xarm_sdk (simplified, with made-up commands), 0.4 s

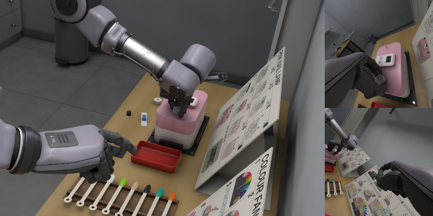R 329 -200 293, 35 33 -88, 64 60 48, 0, tips 32 78 95, 26 110 122, 5 41 64, -11 37 59, -27 36 54. L 331 323 117, -1 0 -100, 57 -82 0, 31, tips 15 -24 124, 23 -70 125, 5 -71 125, -12 -42 57, -28 -40 53. Base. Camera 537 -690 759, -20 82 -53, 95 30 10
right.set_servo_cartesian([329.4, -200.3, 292.6, 151.2, 0.1, 133.0])
right.set_gripper_position(0)
right.move_thumb(32.5, 77.8, 94.8)
right.move_index(26.4, 110.1, 121.8)
right.move_middle(5.0, 40.5, 63.8)
right.move_ring(-11.2, 37.4, 58.6)
right.move_little(-26.8, 36.0, 54.3)
left.set_servo_cartesian([331.4, 322.6, 117.0, -179.9, 0.4, 34.5])
left.set_gripper_position(276)
left.move_thumb(14.6, -24.4, 123.8)
left.move_index(22.6, -70.4, 125.2)
left.move_middle(5.0, -70.6, 125.3)
left.move_ring(-11.7, -41.9, 57.3)
left.move_little(-27.6, -39.6, 52.9)
base.move(0.0, 0.0, 0.0)

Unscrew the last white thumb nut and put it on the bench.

right.set_servo_cartesian([329.2, -200.2, 292.5, 151.2, 0.1, 133.0])
right.move_thumb(32.4, 78.6, 94.7)
right.move_index(26.7, 110.2, 121.7)
right.move_middle(5.0, 40.5, 63.7)
right.move_ring(-11.1, 37.2, 58.4)
right.move_little(-26.7, 36.0, 54.2)
left.set_servo_cartesian([330.2, 322.2, 116.9, -180.1, 0.1, -14.9])
left.set_gripper_position(300)
left.move_thumb(14.6, -21.8, 124.2)
left.move_index(22.7, -71.7, 125.2)
left.move_middle(5.0, -71.9, 125.3)
left.move_ring(-11.5, -40.4, 64.9)
left.move_little(-27.0, -37.6, 58.4)
base.move(-0.1, 0.2, 0.0)
